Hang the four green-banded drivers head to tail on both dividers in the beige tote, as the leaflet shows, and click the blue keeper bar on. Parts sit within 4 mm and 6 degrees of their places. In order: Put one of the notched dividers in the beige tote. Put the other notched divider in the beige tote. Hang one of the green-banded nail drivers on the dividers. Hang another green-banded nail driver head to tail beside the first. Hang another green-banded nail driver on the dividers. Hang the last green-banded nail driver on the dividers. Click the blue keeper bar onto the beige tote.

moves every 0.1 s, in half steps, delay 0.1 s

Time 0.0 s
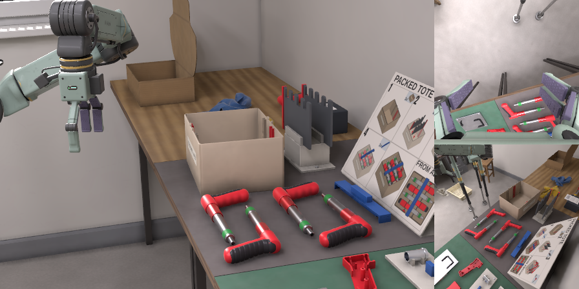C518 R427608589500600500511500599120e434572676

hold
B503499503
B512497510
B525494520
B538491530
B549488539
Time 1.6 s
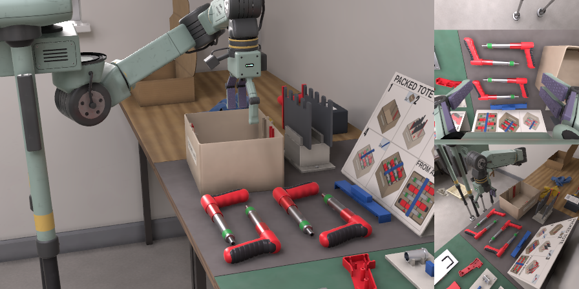C518 R511609627499600499476500597120e486572710

hold
hold
hold
hold
hold
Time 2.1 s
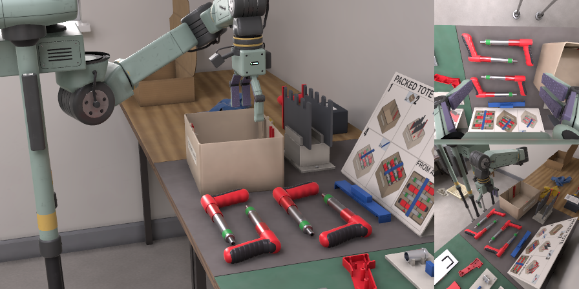C518 R512608628500600500475500597120e488572712

hold
R505488511500494500500
R510480528500486500487
R523478564500470500500
R537486595500456500475
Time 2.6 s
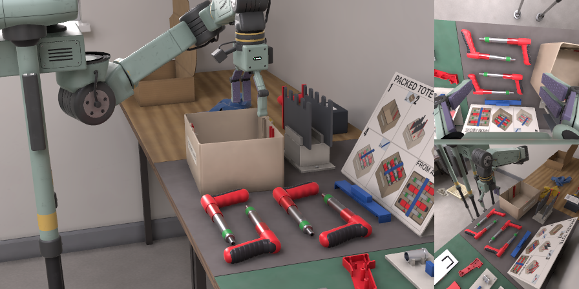C518 R513606632500600500468500595118e487571714

R547494619500444500500
R551502628500440500473
R549506629500440500500
R549508629502440499479
R550506631502438499500
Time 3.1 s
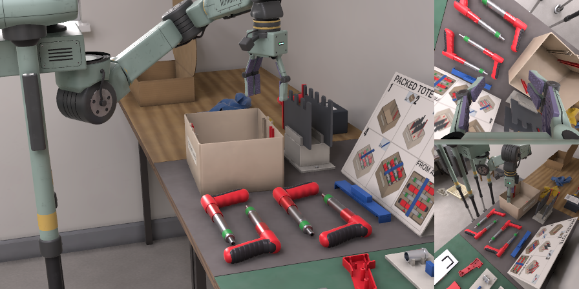C518 R526605664500600499426501567080e475572731

R549506629502440499481
R550506627502440499500
R551508628502440499479
R549508625502440499500
R547512624502442499484
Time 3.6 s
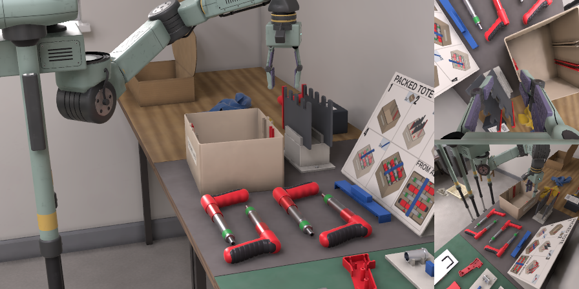C518 R540607702500600499401500511045e464573742

R544520614502446499500
R540530598502454499493
R527534562502470499500
R513530529502486499500
R506520508502496499500
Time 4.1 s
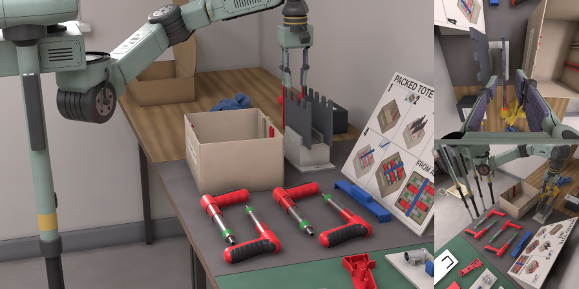C518 R548614723500600499403499477034e464576743

R503512503502498499500
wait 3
R500500500
hold
hold
R500512500500500500497
